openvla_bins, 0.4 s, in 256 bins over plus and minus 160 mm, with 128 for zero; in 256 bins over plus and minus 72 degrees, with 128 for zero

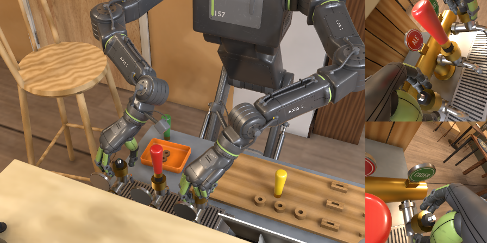R -158 114 1151, 1 76 65, -90 30 -33, 42, tips 15 18 124, 25 75 125, 6 76 125, -10 40 58, -22 40 53. L 42 170 1081, 2 76 65, 90 -30 33, 40, tips 16 -19 124, 24 -74 125, 5 -75 125, -10 -42 56, -22 -42 51. Base. Camera 985, -2 -76 -65

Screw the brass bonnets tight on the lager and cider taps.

128 128 128 126 83 89 108 128 129 128 128 128 128 128 127 128 128 128 132 129 128 130 128 128 128 127 83 89 109 127 128 128 128 128 128 128 128 128 128 129 132 128 129 133 128 128 128
